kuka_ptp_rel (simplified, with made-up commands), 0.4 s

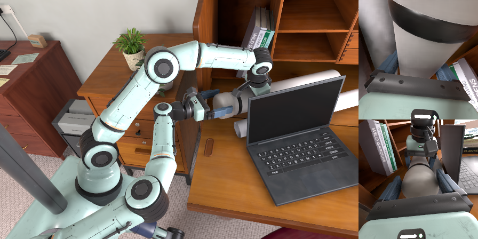R joints -42 90 63 73 13 -72 91, 245 486 145, 77 62 -15, 63 -78 -1, 90. L joints 41 26 16 64 -37 64 16, 356 577 93, 2 30 -95, -59 77 23, 88. Torso joints 179. Camera 365 -129 726, -31 62 -73, 94 32 -12

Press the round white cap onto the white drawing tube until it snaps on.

R: PTP_REL {A1 0.22, A2 -0.36, A3 0.09, A4 1.94, A5 0.12, A6 -1.57, A7 0.23}
R: GRIP(80.1)
L: GRIP(77.8)
